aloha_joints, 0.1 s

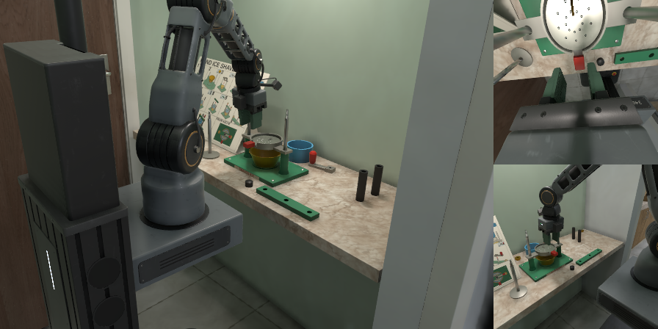R joints -26 16 111 -3 46 -154, 450 184 170, 11 1 -99, 4 -100 -1, 38. Torso joints 460. Base. Camera -402 -776 591, 60 69 -40, 76 -65 2
[-0.458, 0.283, 1.946, -0.056, 0.805, -2.683, 0.40, 0.460, 0.000, 0.000, 0.000]

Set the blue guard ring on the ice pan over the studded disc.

[-0.477, 0.245, 1.966, -0.161, 0.710, -2.653, 0.29, 0.460, 0.000, 0.000, 0.000]
